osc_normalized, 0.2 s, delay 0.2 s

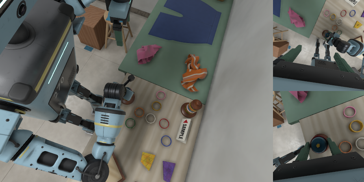R 352 69 904, 15 42 -90, 94 -35 -1, 58. L 330 156 1258, 0 0 -100, 0 -100 0, 110. Base. Camera 434 -230 1641, -4 39 -92, 98 18 4

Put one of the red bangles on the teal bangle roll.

[0.000, 0.001, -0.091, 0.000, 0.000, 0.000, -0.36, 0.000, 0.000, 0.000, 0.000, 0.000, 0.000, -1.00, 0.000, 0.000, 0.000]
